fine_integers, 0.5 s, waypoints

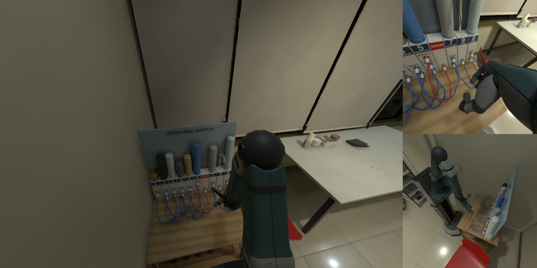R 448 -22 1019, 18 46 -87, 62 -74 -26, 17, tips 17 24 106, 17 69 107, 6 44 74. Camera 27 157 1775, 83 -16 -54, -19 -98 0
44765,-2247,101944,-25726,-8445,-4557,1749,1658,2412,10634,1705,6945,10732,635,4377,7407

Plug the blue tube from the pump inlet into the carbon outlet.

44073,-1496,102221,-25663,-8803,-4430,1753,1651,2435,10631,1704,6935,10731,634,4376,7395
